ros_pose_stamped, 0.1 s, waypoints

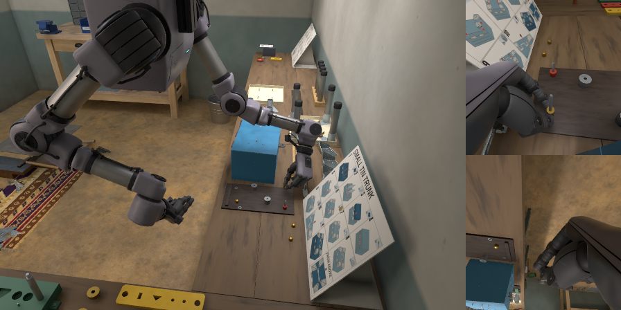R 94 -84 928, 43 90 -4, -26 8 -96, 0, tips 9 45 121, 20 46 124, 5 44 68, -12 41 60, -27 38 55. L 419 151 839, -50 -8 -86, -40 90 15, 0, tips 15 -35 124, 21 -57 125, 5 -44 66, -12 -41 59, -27 -38 53. Base. Camera 335 -850 1623, -11 83 -55, 99 13 0
right_pose: {position: {x: 0.0938, y: -0.0843, z: 0.9284}, orientation: {x: -0.674, y: 0.252, z: -0.059, w: 0.692}}
right_gripper: {position: 0.0000}
right_thumb: {thumb_x: 0.0086, thumb_y: 0.0447, thumb_z: 0.1208}
right_index: {index_x: 0.0203, index_y: 0.0461, index_z: 0.1242}
right_middle: {middle_x: 0.0050, middle_y: 0.0435, middle_z: 0.0679}
right_ring: {ring_x: -0.0115, ring_y: 0.0412, ring_z: 0.0602}
right_little: {little_x: -0.0273, little_y: 0.0384, little_z: 0.0552}
left_pose: {position: {x: 0.4192, y: 0.1511, z: 0.8388}, orientation: {x: 0.219, y: -0.940, z: -0.018, w: 0.260}}
left_gripper: {position: 0.0001}
left_thumb: {thumb_x: 0.0150, thumb_y: -0.0352, thumb_z: 0.1239}
left_index: {index_x: 0.0213, index_y: -0.0569, index_z: 0.1250}
left_middle: {middle_x: 0.0050, middle_y: -0.0437, middle_z: 0.0663}
left_ring: {ring_x: -0.0116, ring_y: -0.0411, ring_z: 0.0588}
left_little: {little_x: -0.0273, little_y: -0.0384, little_z: 0.0533}
base: {forward: 0.0000, left: 0.0000, turn_left: 0.000}

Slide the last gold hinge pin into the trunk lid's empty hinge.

right_pose: {position: {x: 0.0944, y: -0.0842, z: 0.9281}, orientation: {x: -0.671, y: 0.252, z: -0.058, w: 0.695}}
right_thumb: {thumb_x: 0.0105, thumb_y: 0.0455, thumb_z: 0.1208}
right_index: {index_x: 0.0204, index_y: 0.0481, index_z: 0.1245}
right_middle: {middle_x: 0.0050, middle_y: 0.0435, middle_z: 0.0678}
right_little: {little_x: -0.0273, little_y: 0.0384, little_z: 0.0551}
left_pose: {position: {x: 0.4175, y: 0.1509, z: 0.8873}, orientation: {x: 0.223, y: -0.940, z: -0.011, w: 0.258}}
left_gripper: {position: 0.0000}
left_thumb: {thumb_x: 0.0158, thumb_y: -0.0398, thumb_z: 0.1229}
left_index: {index_x: 0.0213, index_y: -0.0534, index_z: 0.1239}
left_middle: {middle_x: 0.0050, middle_y: -0.0437, middle_z: 0.0666}
left_ring: {ring_x: -0.0115, ring_y: -0.0410, ring_z: 0.0588}
left_little: {little_x: -0.0271, little_y: -0.0386, little_z: 0.0532}
base: {forward: -0.0001, left: 0.0000, turn_left: 0.000}
